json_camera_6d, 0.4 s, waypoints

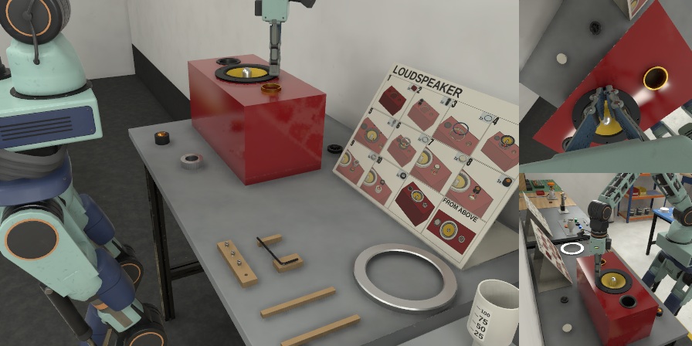R 39 -273 1205, -1 88 47, -11 47 -88, 7. Base. Camera 549, 0 -88 -47
{"arm": {"position": [0.039, -0.273, 1.205], "rotation": [0.993, 0.061, -0.098, -0.115, 0.466, -0.877], "gripper": 0.007}, "base": [0.000, 0.000, 0.000]}

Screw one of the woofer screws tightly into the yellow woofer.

{"arm": {"position": [0.040, -0.274, 1.204], "rotation": [0.495, 0.407, -0.768, -0.869, 0.226, -0.440], "gripper": 0.000}, "base": [0.000, 0.000, 0.000]}
